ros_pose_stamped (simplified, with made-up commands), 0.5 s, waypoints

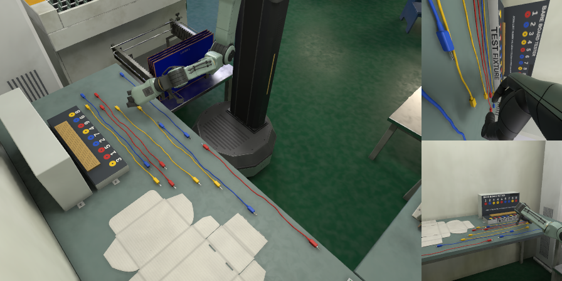R 590 -67 821, -1 -78 -63, 100 -1 0, 14, tips 22 32 129, 23 79 130, 8 52 90, -13 48 80. Base. Camera 999 916 1761, -41 -48 -78, -76 66 0
pose: {position: {x: 0.5897, y: -0.0665, z: 0.8205}, orientation: {x: 0.643, y: 0.633, z: -0.307, w: 0.304}}
gripper: {position: 0.0143}
thumb: {thumb_x: 0.0219, thumb_y: 0.0324, thumb_z: 0.1288}
index: {index_x: 0.0235, index_y: 0.0791, index_z: 0.1304}
middle: {middle_x: 0.0081, middle_y: 0.0524, middle_z: 0.0898}
ring: {ring_x: -0.0130, ring_y: 0.0482, ring_z: 0.0799}
base: {forward: 0.0000, left: 0.0000, turn_left: 0.000}

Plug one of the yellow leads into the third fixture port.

pose: {position: {x: 0.5908, y: -0.0622, z: 0.8105}, orientation: {x: 0.643, y: 0.633, z: -0.306, w: 0.304}}
gripper: {position: 0.0128}
thumb: {thumb_x: 0.0219, thumb_y: 0.0329, thumb_z: 0.1287}
index: {index_x: 0.0225, index_y: 0.0788, index_z: 0.1304}
middle: {middle_x: 0.0071, middle_y: 0.0524, middle_z: 0.0898}
ring: {ring_x: -0.0140, ring_y: 0.0482, ring_z: 0.0799}
